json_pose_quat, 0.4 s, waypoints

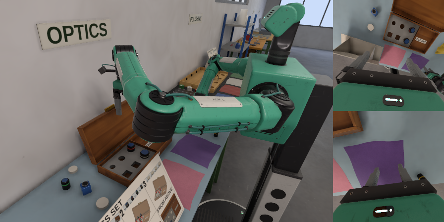R 363 -217 111, 2 1 -100, -15 -99 -1, 56. L 599 243 437, 0 0 -100, 0 -100 0, 110. Base. Camera 226 898 829, 25 -84 -48, -95 -32 6
{"right": {"position": [0.363, -0.217, 0.111], "rotation": [0.003, -0.997, 0.076, -0.008], "gripper": 0.056}, "left": {"position": [0.599, 0.243, 0.437], "rotation": [0.000, 1.000, 0.000, -0.001], "gripper": 0.110}, "base": [0.000, 0.000, 0.000]}

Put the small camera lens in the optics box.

{"right": {"position": [0.247, -0.314, 0.094], "rotation": [0.004, -0.997, 0.076, -0.008], "gripper": 0.053}, "left": {"position": [0.599, 0.242, 0.437], "rotation": [0.000, 1.000, 0.000, 0.000]}}
